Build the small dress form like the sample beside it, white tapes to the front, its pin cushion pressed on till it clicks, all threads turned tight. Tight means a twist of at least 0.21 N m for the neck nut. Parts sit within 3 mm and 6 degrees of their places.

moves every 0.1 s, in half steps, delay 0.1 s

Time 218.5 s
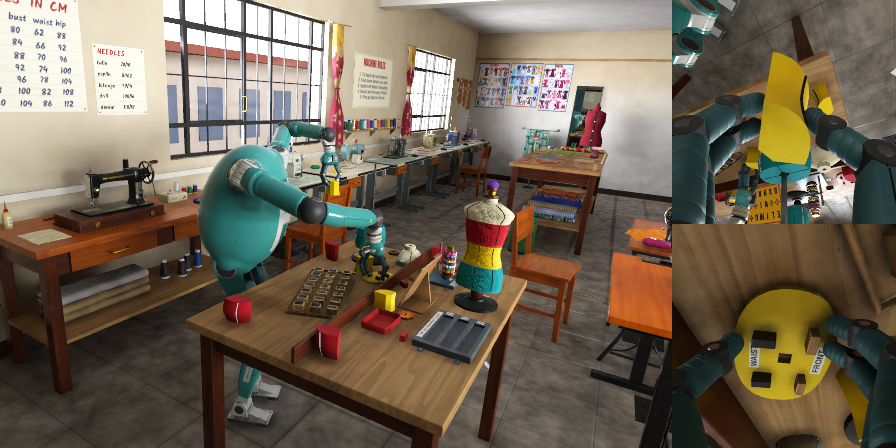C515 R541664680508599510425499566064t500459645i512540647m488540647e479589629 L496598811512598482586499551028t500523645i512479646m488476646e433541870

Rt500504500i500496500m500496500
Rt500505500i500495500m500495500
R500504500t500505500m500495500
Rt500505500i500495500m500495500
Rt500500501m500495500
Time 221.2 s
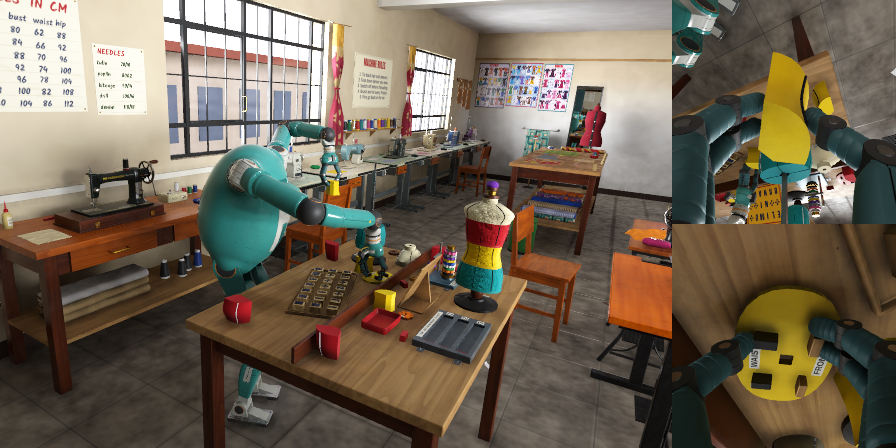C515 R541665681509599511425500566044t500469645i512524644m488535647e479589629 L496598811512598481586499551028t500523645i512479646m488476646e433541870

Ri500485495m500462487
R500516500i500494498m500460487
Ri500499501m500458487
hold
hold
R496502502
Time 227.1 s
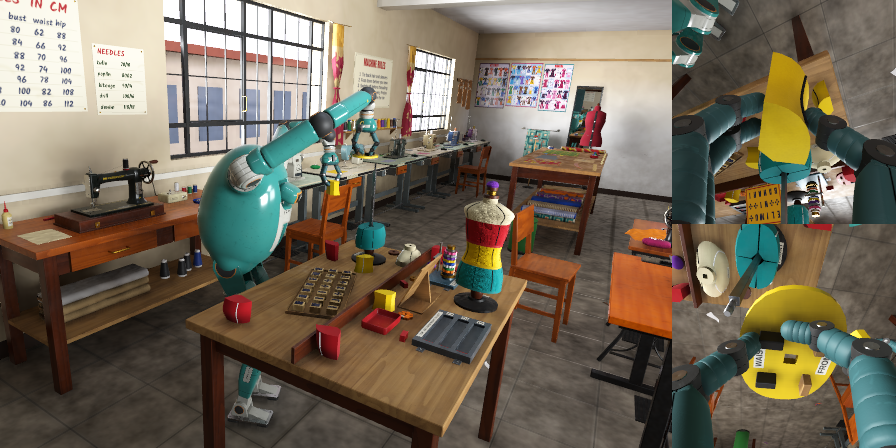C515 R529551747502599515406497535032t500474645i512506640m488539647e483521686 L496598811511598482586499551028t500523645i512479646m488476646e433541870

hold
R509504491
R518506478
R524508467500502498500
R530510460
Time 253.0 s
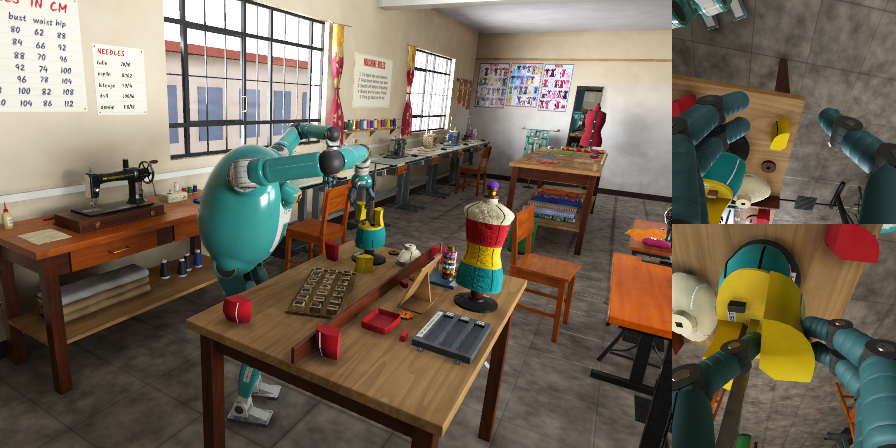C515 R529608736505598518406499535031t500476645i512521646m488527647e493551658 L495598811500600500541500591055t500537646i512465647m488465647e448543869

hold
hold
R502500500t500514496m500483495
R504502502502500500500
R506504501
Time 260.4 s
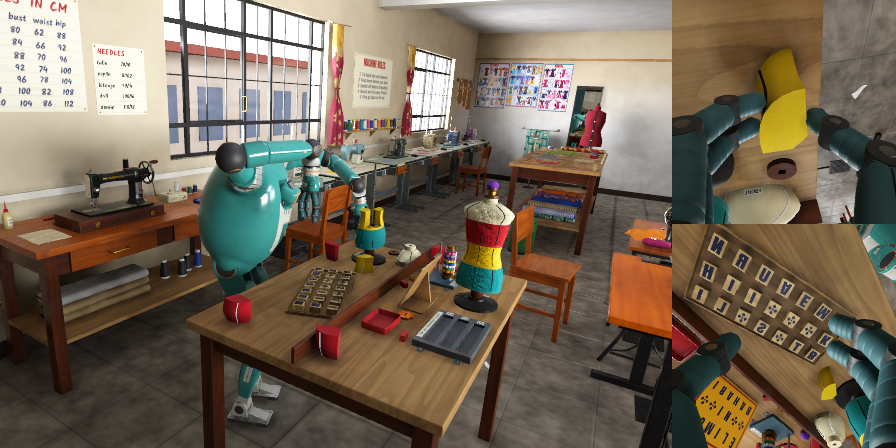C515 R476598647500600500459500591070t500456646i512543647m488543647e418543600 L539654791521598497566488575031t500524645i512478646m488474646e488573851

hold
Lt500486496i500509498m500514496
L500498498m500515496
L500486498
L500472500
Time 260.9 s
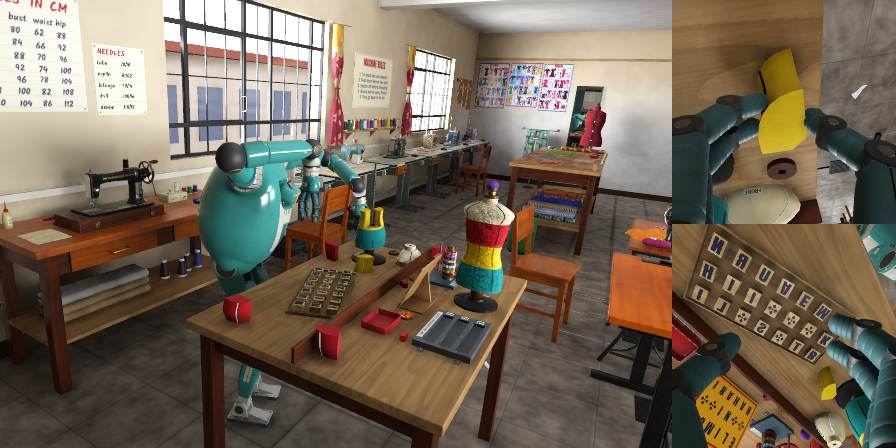C515 R476598647500600500459500591070t500456646i512543647m488543647e418543600 L539654791521598497566488575028t500523645i512480646m488475646e488573851

L500458502
L500450500
L500456500
L500468500e498478500
L500484500
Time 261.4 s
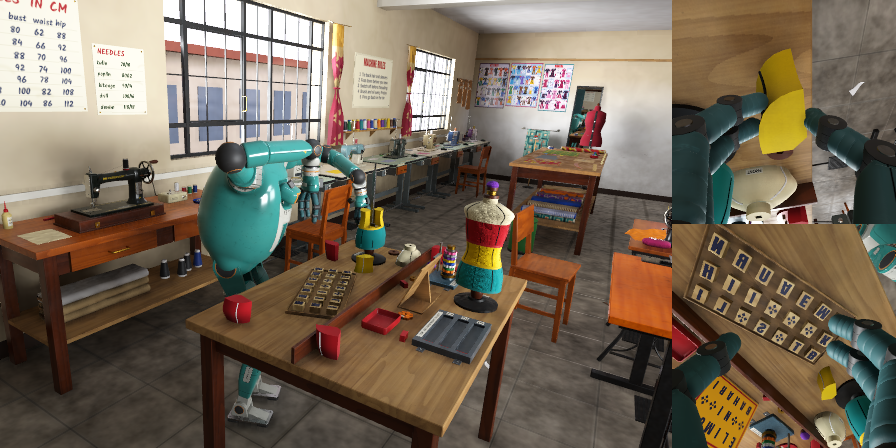C515 R476598647500600500459500591070t500456646i512543647m488543647e418543600 L539643791521598497566488575028t500523645i512480646m488475646e487568853

hold
hold
hold
L489488505500490500500
L473474511500478500500
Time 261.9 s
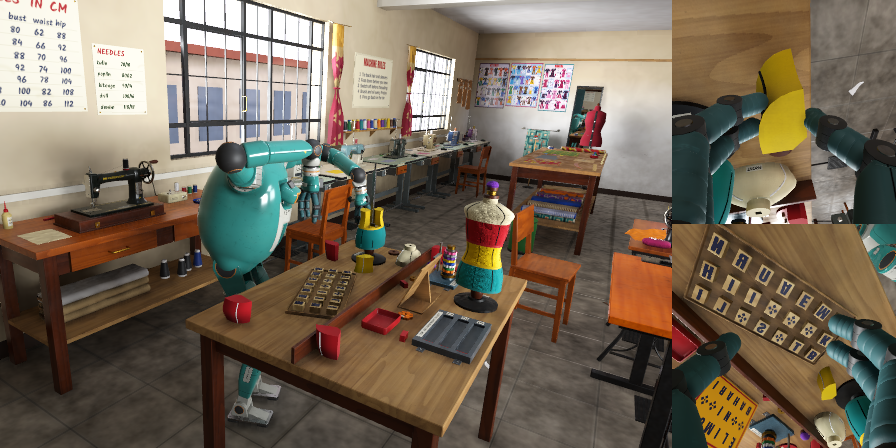C515 R476598647500600500459500591070t500456646i512543647m488543647e418543600 L539641791521598498565488575028t500523645i512480646m488475646e487567853

L456456519500464500500
L443444525500452500500
L433434530500442500500
L425428533500436502500
L425424533500436502500
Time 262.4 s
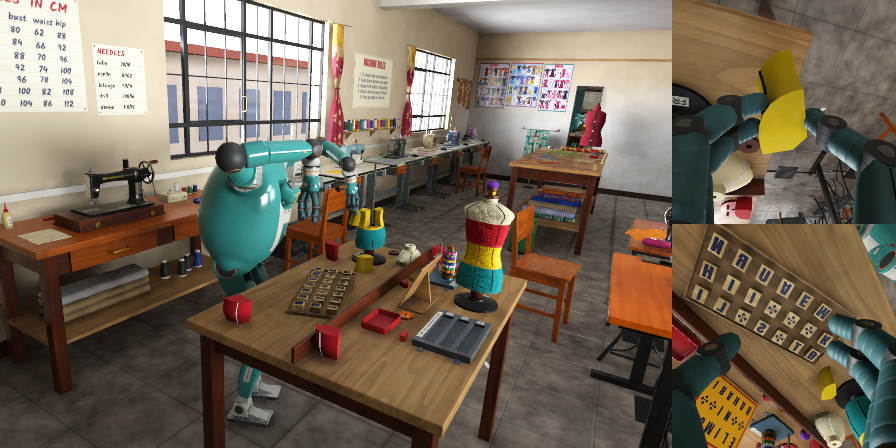C515 R476598647500600500459500591070t500456646i512543647m488543647e418543600 L525627798521598506528488595028t500523645i512480646m488475646e479559858

L424426535500434502500
L424426535500434502500
L425426533500436502500
L431432530500440502500
L441440527500448502500
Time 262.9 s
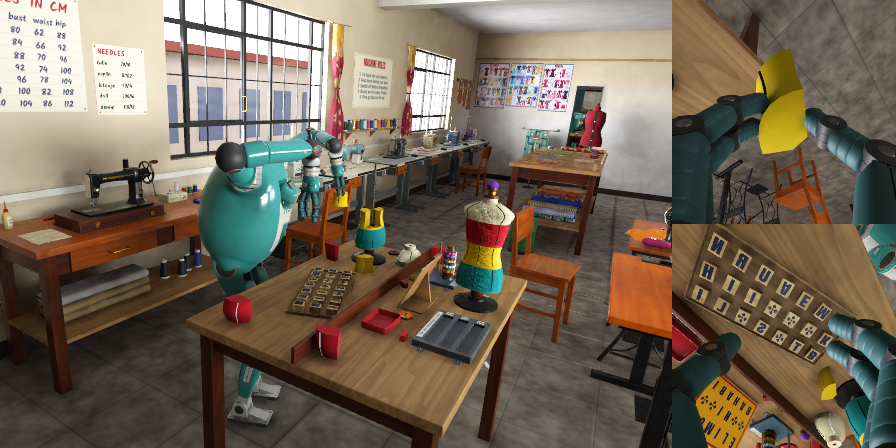C515 R476598647500600500459500591070t500456646i512543647m488543647e418543600 L504607807513598517469488594028t500523645i512480646m488475646e466548864

L456454519500460502500
L471470513500474500500
L487486508500486500500
hold
L500500500
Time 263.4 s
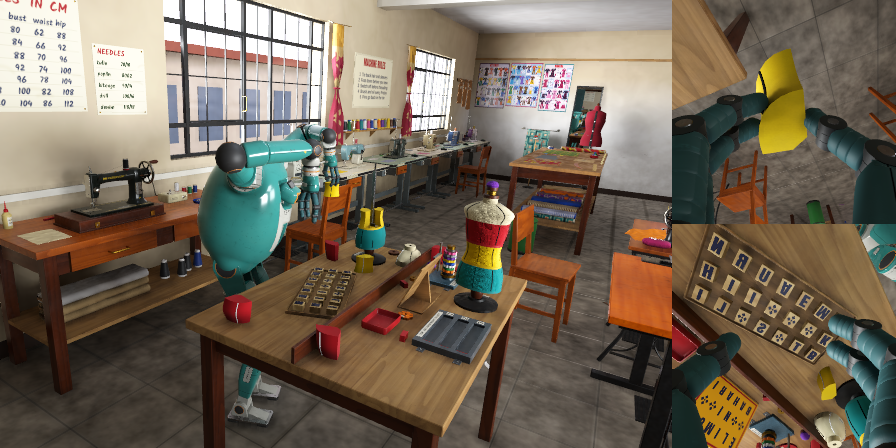C515 R476598647500600500459500591070t500456646i512543647m488543647e418543600 L495598811508598520444488582028t500523645i512480646m488475646e457544866

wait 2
B499497500
B496491500
B493485500
B490480500
B488475500
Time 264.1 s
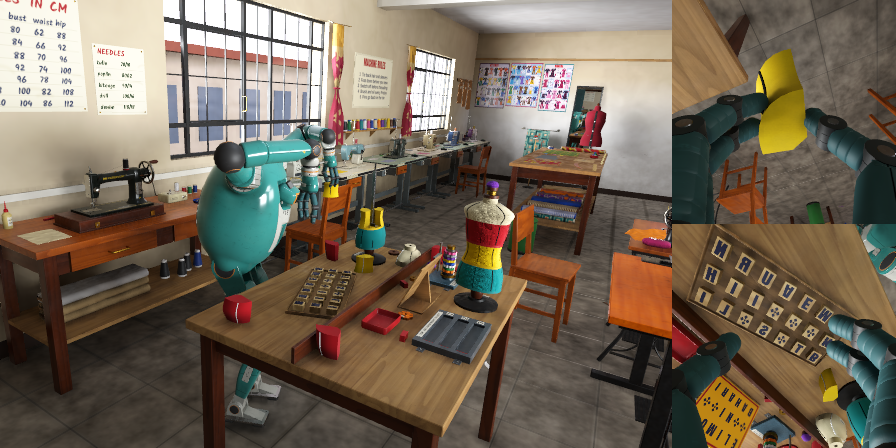C515 R475598644500600500459500591070t500456646i512543647m488543647e416543597 L494598808508598519445488582028t500523645i512480646m488475646e456544863

B487470501
B486468501
B485466500
Lt500487496i500509497 B484465500
B484465500
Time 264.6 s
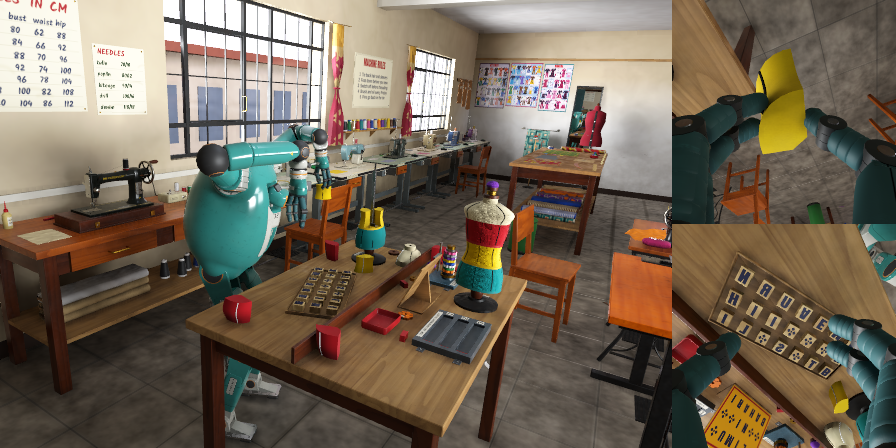C515 R466598629500600500459500591070t500456646i512543647m488543647e407543582 L484598793508598520445488582028t500523645i512480646m488475646e446544848

B484466500
B486469500
B488472501
B489477501
B491482500
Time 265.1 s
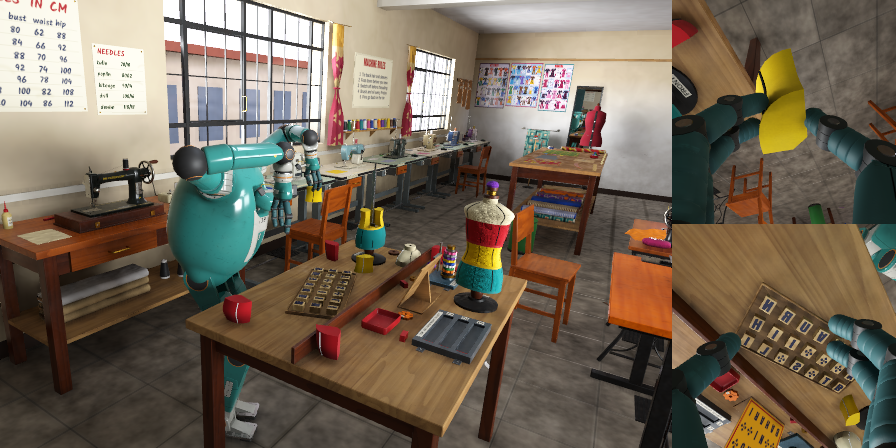C515 R455598612500600500459500591070t500456646i512543647m488543647e397543565 L474598776508598520444488582028t500523645i512480645m488475646e436544831

B494488500
B497493500
hold
hold
hold
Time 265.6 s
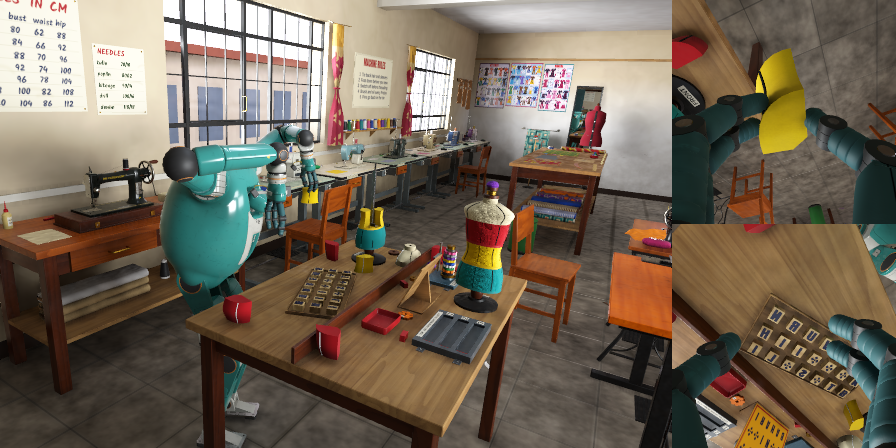C515 R452598606500600500458500591070t500456646i512543647m488543647e394543560 L470598770508598520444488582028t500523645i512480645m488475646e432544826

hold
hold
hold
hold
L517496488500498500500
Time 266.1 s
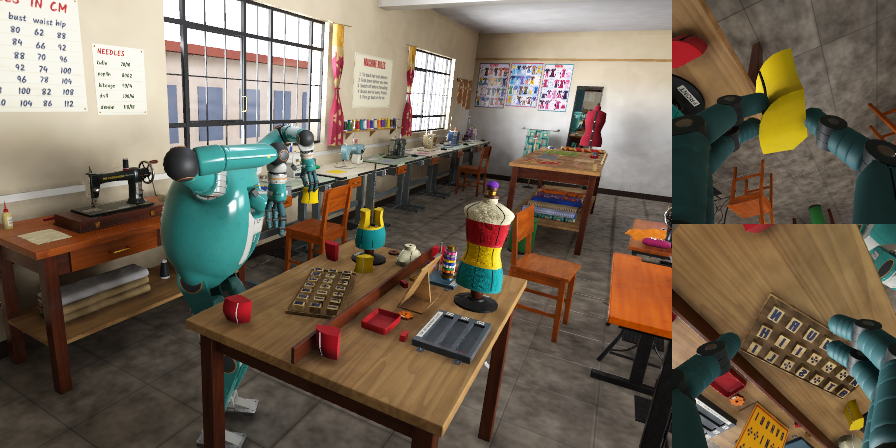C515 R452598607500600500458500591070t500456646i512543647m488543647e394543560 L470598771508598520444488582028t500523645i512480645m488475646e433544826

L535488472
L559482453500496500500
L580478439498494498500
L590474427498492498500
L594472423500492498500e594492421
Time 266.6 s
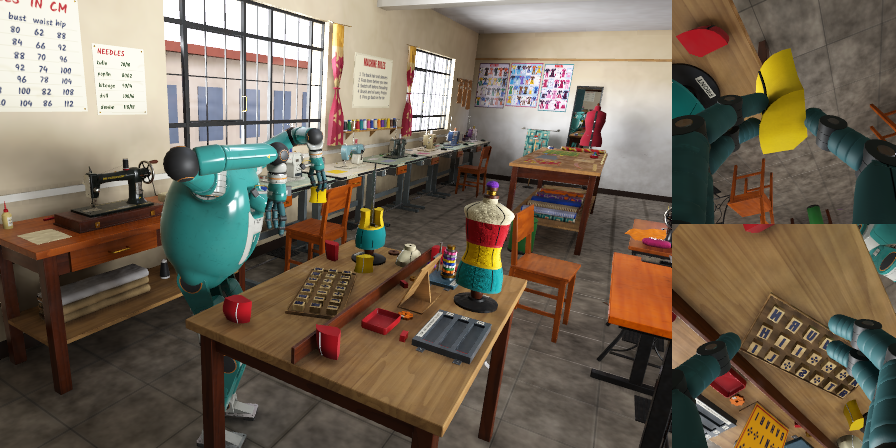C515 R452598607500600500458500591070t500456646i512543647m488543647e394543560 L482594761508598519442489581028t500523645i512480645m488475646e449546818

L596472423500492498500e577472413
L598470422498492498500e564464408
L598470422498492498500e554462405
L598474422500494498500e551472400
L600472422500492496500e546482394
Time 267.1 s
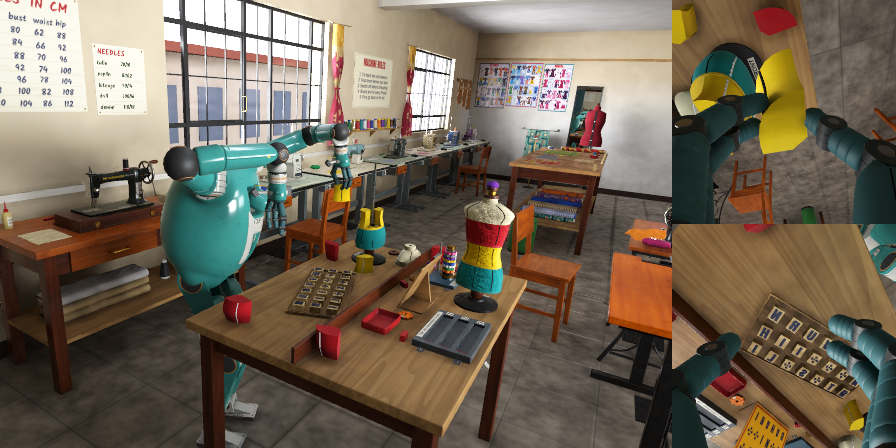C515 R452598607500600500458500591070t500456646i512543647m488543647e394543560 L509587741506598519435489576028t500523645i512480645m488475646e470540794

L600478424498492496500e544494388
L597492431498492496500e536506389
L593510437498492498500e529518386
L574546461e521532423
L547588491500498498500e517548476
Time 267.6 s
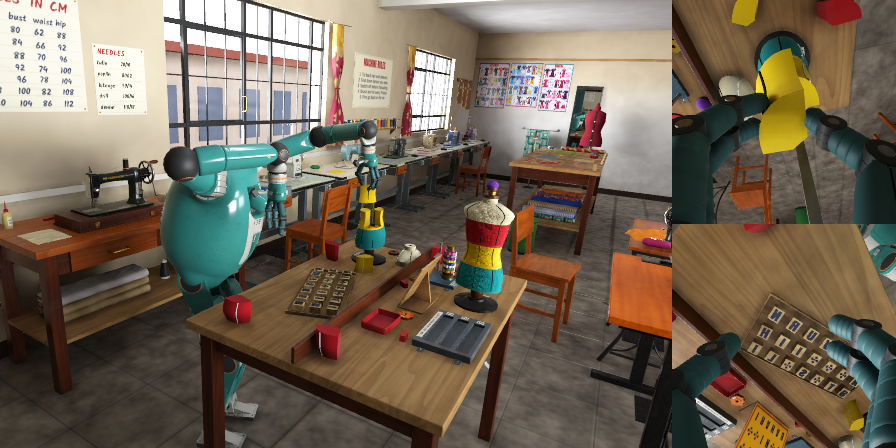C515 R452598607500600500458500591070t500456646i512543647m488543647e394543560 L535583721505598518430491570028t500523645i512480645m488475646e481539763

L526596517e512548517
L509576529e504534538
L498550536e499520544
L492532537
L495514525
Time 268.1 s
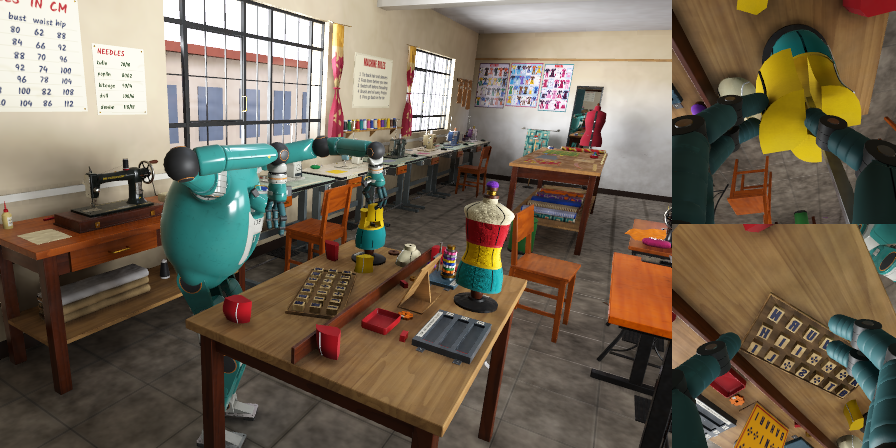C515 R452598607500600500458500591070t500456646i512543647m488543647e394543560 L541604724506598519429491570028t500523645i512480645m488475646e484549765

hold
hold
hold
L500498500
L500500504
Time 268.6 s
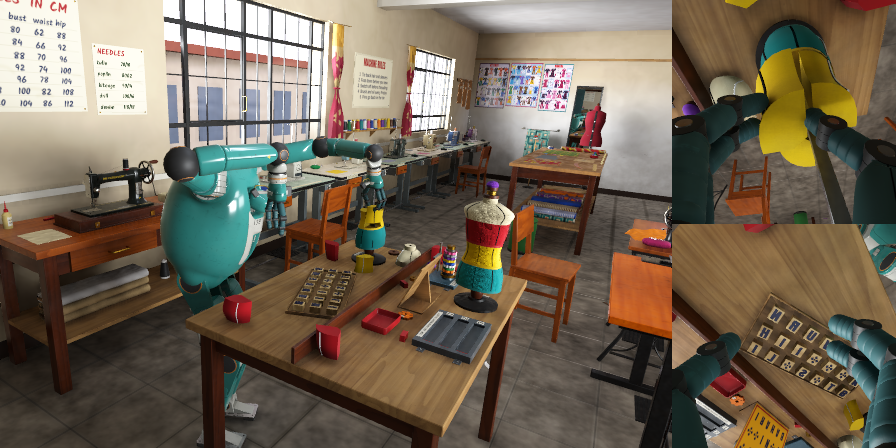C515 R452598607500600500458500591070t500456646i512543647m488543647e394543560 L541606727506598519429491570028t500523645i512480645m488475646e483550768

L501502508500498500500
L499504508
L499504508
L499504508502498500500
L501506510
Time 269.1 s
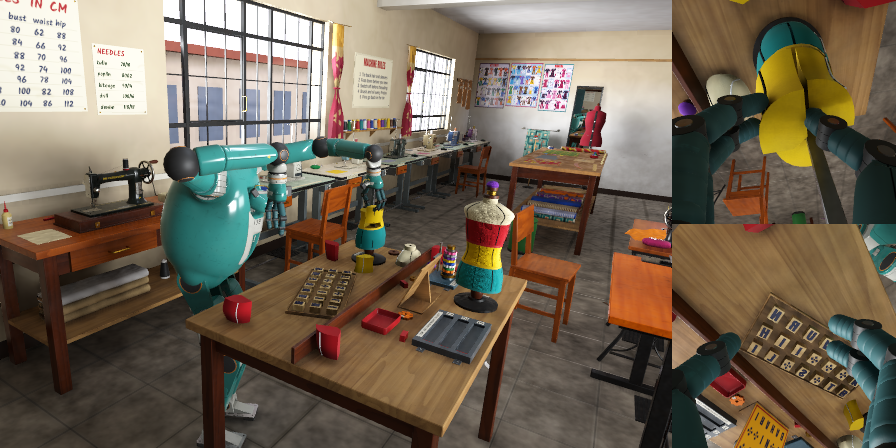C515 R452598607500600500458500591070t500456646i512543647m488543647e394543560 L541606729506598519428491569028t500523645i512480645m488475646e483550770

L501506508
L499506508
L498506504
L500508502
L500506500
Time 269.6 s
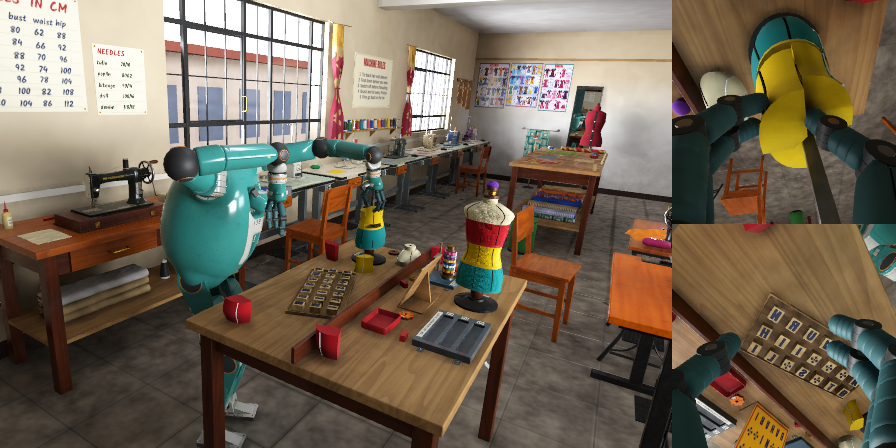C515 R452598607500600500458500591070t500456646i512543647m488543647e394543560 L541608731506598519428491568028t500523645i512480645m488475646e483551771

Li500510496
L500500500
hold
Lt500489497i500508498m500512497
Lt500495499i500503499m500505499
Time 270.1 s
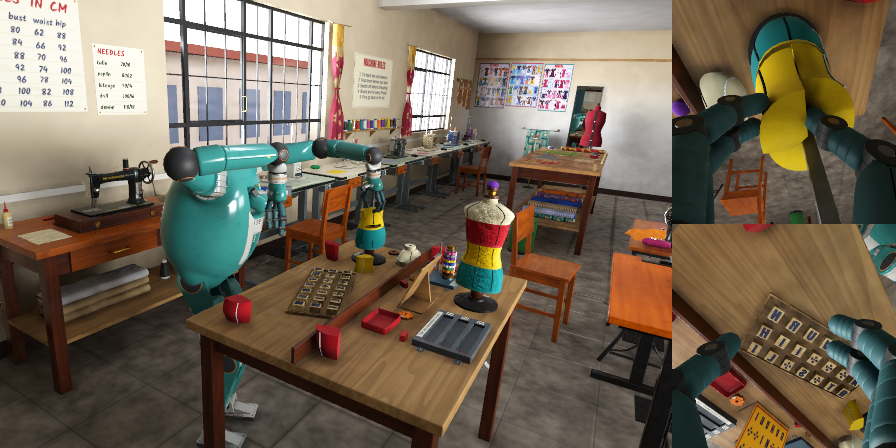C515 R452598607500600500458500591070t500456646i512543647m488543647e394543560 L541609731506598519428491568028t500524645i512481645m488475646e483552771

Lt500501500i500499500m500499500
Lt500502500i500498500m500498500
Lt500503500i500497500m500497500
Lt500503500i500496500m500496500
Lt500503500i500494500m500497500
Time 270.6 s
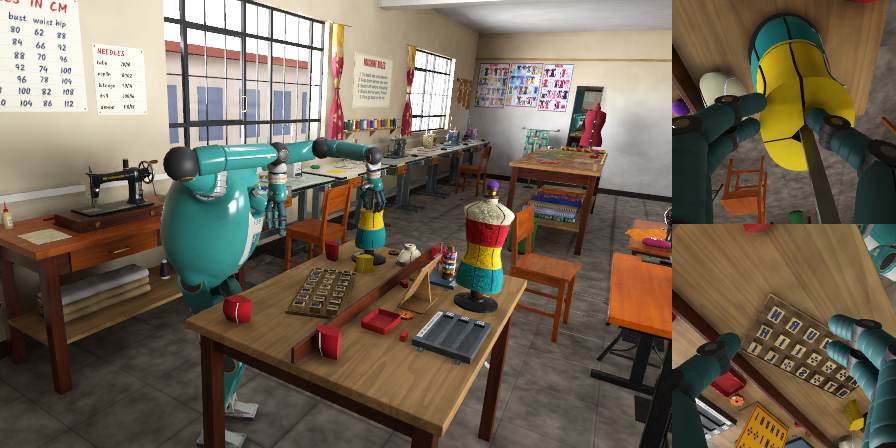C515 R452598607500600500458500591070t500456646i512543647m488543647e394543560 L541609731506598519428491568034t500527645i512478645m488473647e483552771

Lt500503500i500494501
Li500495501
hold
Lt500501500
hold
Li500499500
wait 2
L498482496
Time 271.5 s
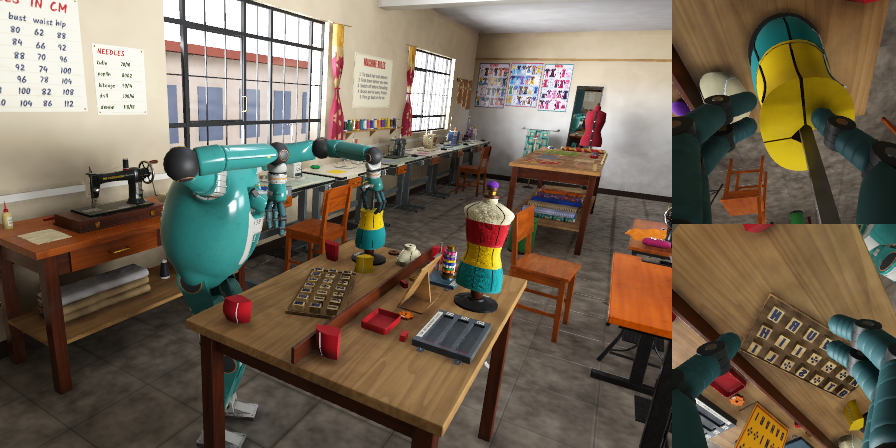C515 R452598607500600500458500591070t500456646i512543647m488543647e394543560 L541609731506598519428491568043t500531645i512471646m488470647e483552771

L493466489t500504500i500495500m500496500
L486466469500506500500t500507500i500493500m500493500
L480478448502516502500
L477494420502526502500
L475516404502532502500e508502443
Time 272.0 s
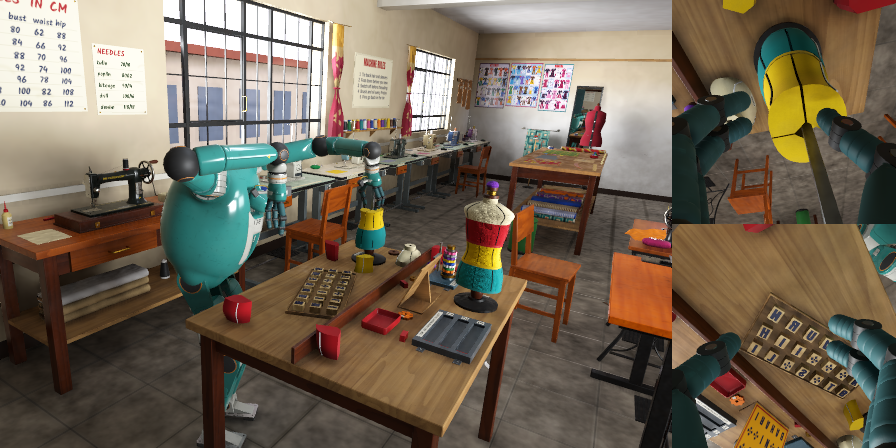C515 R452598607500600500458500591070t500456646i512543647m488543647e394543560 L538603725507598519432490572053t500536645i512465646m488465647e483549768

L476552412502530502500e508518447
L480580432500524502500e510536461
L487604455500516502500e511552475
L493612475500510500500e510558483
L496606484500506500500e507554489
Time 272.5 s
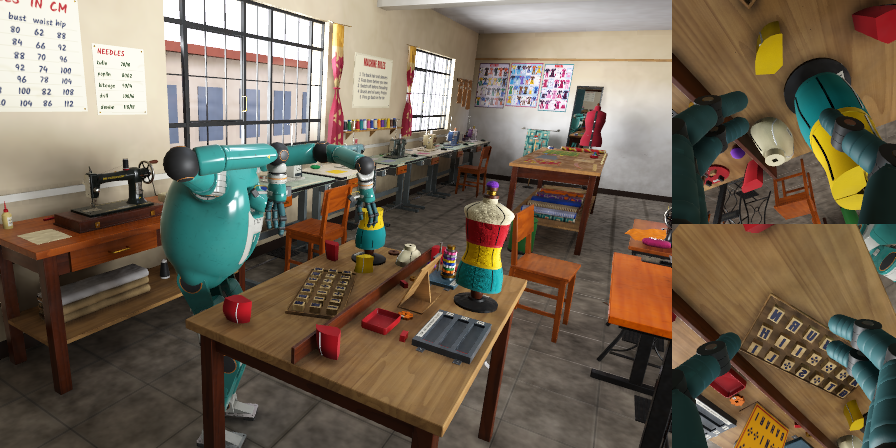C515 R452598607500600500458500591070t500456646i512543647m488543647e394543560 L533618705509598519451488586056t500537645i512464646m488464647e486556755

L497592488500504500500e503548490
L497570492500504500500e501538492
L499544494
L500524498
hold
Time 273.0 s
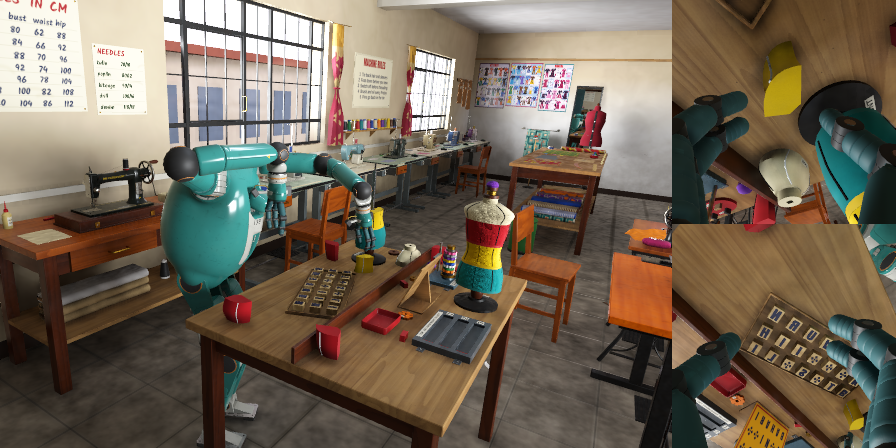C515 R452598607500600500458500591070t500456646i512543647m488543647e394543560 L532640702510598519455487588056t500537645i512464646m488464647e487567752

hold
hold
hold
L500516504498502500500
L501534508
L501542510
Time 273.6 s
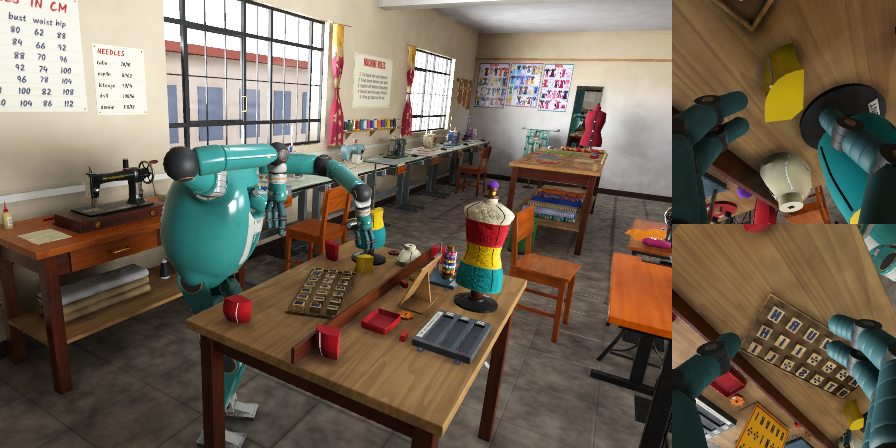C515 R452598607500600500458500591070t500456646i512543647m488543647e394543560 L532642702510598518455488589056t500537645i512464646m488464647e487569752

L503540508
L505538507
L505532506
L502520504
hold
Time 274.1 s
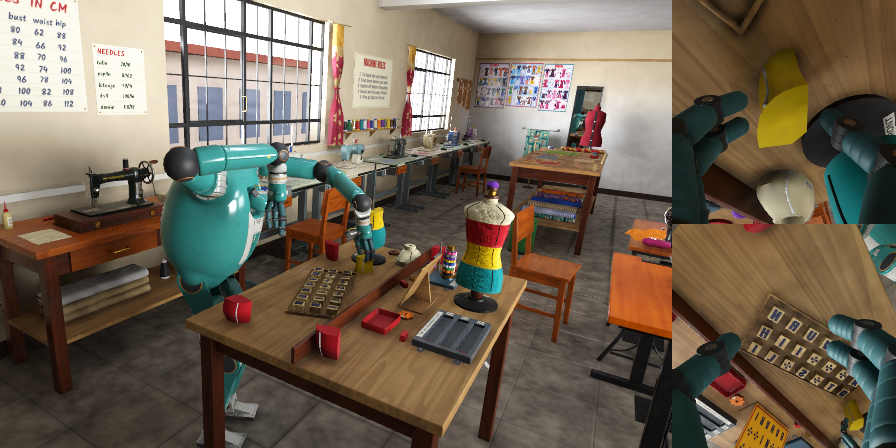C515 R452598607500600500458500591070t500456646i512543647m488543647e394543560 L533653704510598518455488589056t500537645i512464646m488464647e486575753

hold
Lt500496500i500504500m500504500
Lt500488500i500512500m500512500
Lt500488500m500512500
Lt500488500i500512500m500512500
Lt500498500i500500501m500501500
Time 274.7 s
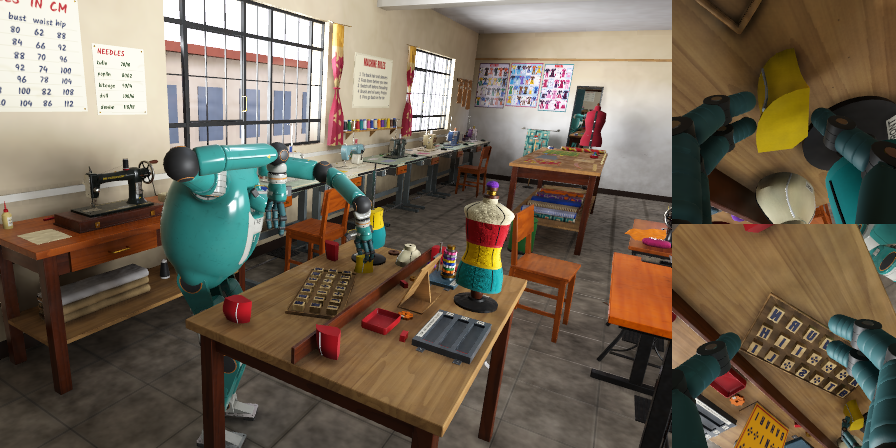C515 R452598607500600500458500591070t500456646i512543647m488543647e394543560 L533654704510598518455488589039t500528646i512472646m488472647e486575753

Lt500495498i500502499m500505498
Lt500489496i500505498m500510497
Lt500485495i500509497m500513496
Lm500513496
Lt500485496i500509498m500516496
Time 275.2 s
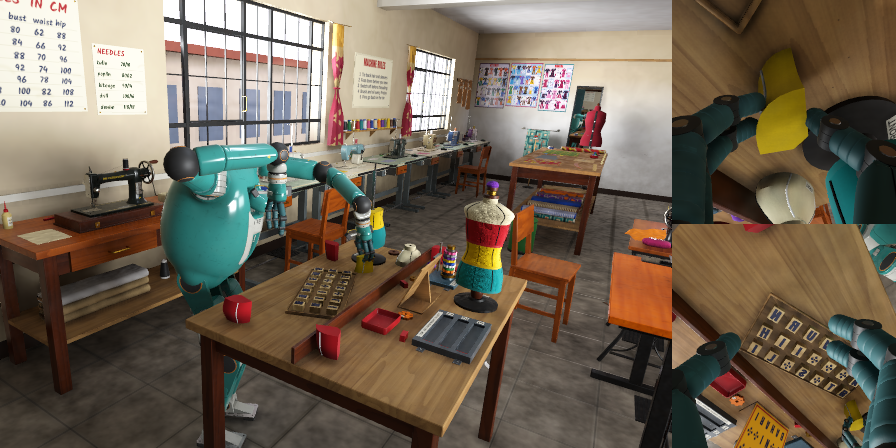C515 R452598607500600500458500591070t500456646i512543647m488543647e394543560 L533654704510598518455488589031t500524645i512478645m488473647e486575753

L500496500m500517496
L500486500
L500472500t500485495
L500458500
L500450500e501466508
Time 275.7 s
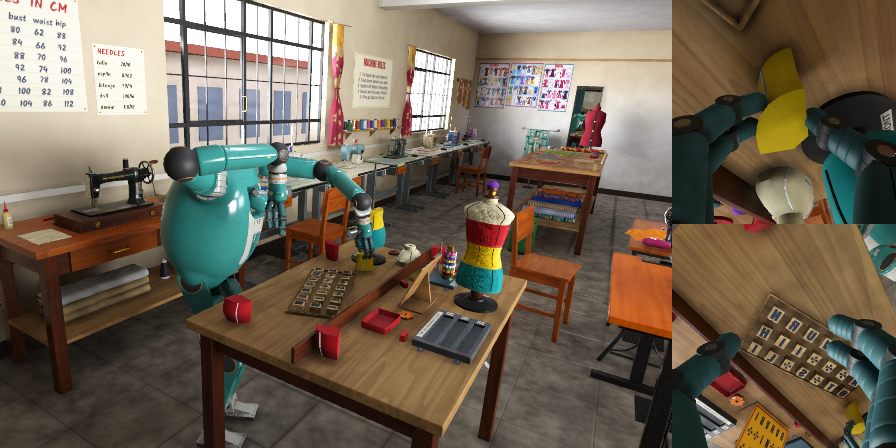C515 R452598607500600500458500591070t500456646i512543647m488543647e394543560 L533650704510598518455488589031t500524645i512479646m488473647e486574753

L500456500
L500468500
L498484500
hold
hold
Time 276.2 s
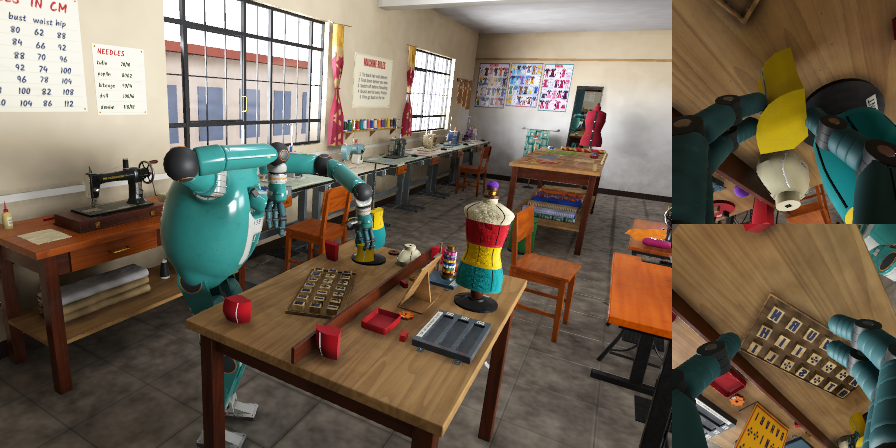C515 R452598607500600500458500591070t500456646i512543647m488543647e394543560 L532641704510598518455488589031t500524645i512479646m488473647e487568755

hold
R510510485500506498500 L486484504
R520522467502512498500 L469468510
R534536446502518496500 L448450522
R546548428501524494500 L430440536
R553558415501528492500 L424436557e480448585
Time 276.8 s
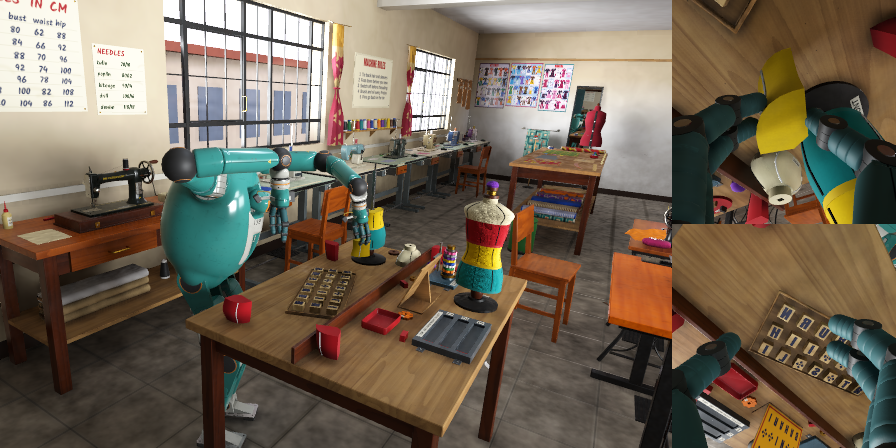C515 R457602600502600501466500594070t500456646i512543647m488543647e392544560 L526635707511598518456489589031t500524645i512479646m488473647e486564761

R556562409501530490500 L420440574e470448594
R558562409501532490500 L421446586
R560564409501532490500 L424450591500500502500
R562564408499532490500 L424452595
R560562409499532490500 L424454595
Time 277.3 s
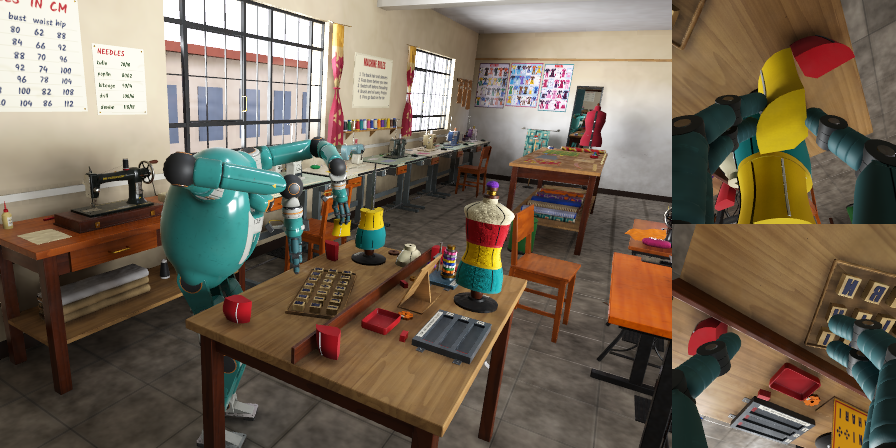C515 R472619576510600501494499600070t500456646i512543647m488543647e395547559 L505619726511598517456489589030t500524645i512479646m488473647e478551786

R560562409499532490500 L426456595
R558562411499530490500 L426456595
R557558417497530490500 L427454597
R550552426497526492500 L428454595
R540538443497520494500 L432458588
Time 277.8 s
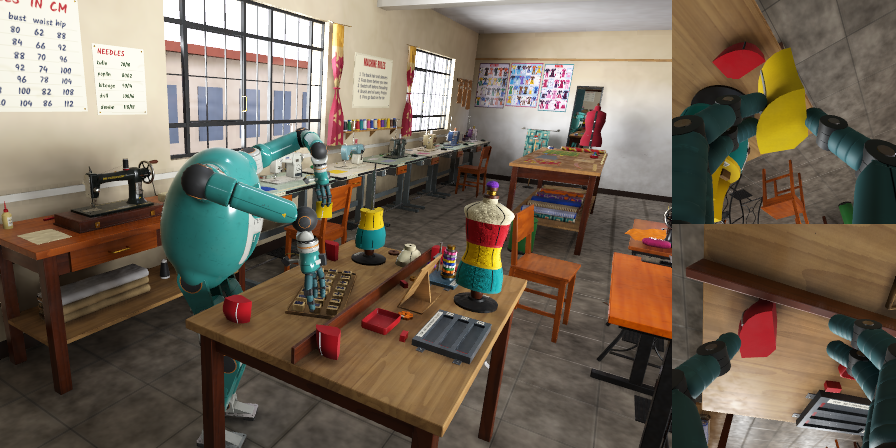C515 R488636552517598496522500597070t500456646i512543647m488543647e407554558 L485607751511598517456489589031t500524645i512479646m488473647e456544812

R528526463497514494500e529514505 L439462579
R514512482e517500504 L453472562
Re504498502 L469480542
L484490520
hold
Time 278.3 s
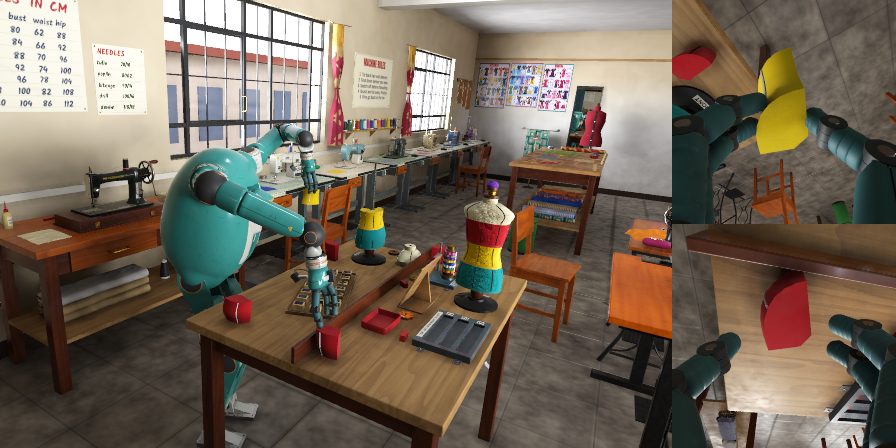C515 R494642543520598493533500595070t500456646i512543647m488543647e414558559 L471598770511598517456489589031t500524645i512479646m488473647e430542826

hold
L502500500
R500500500
hold
R500510500500502500500 L500500500
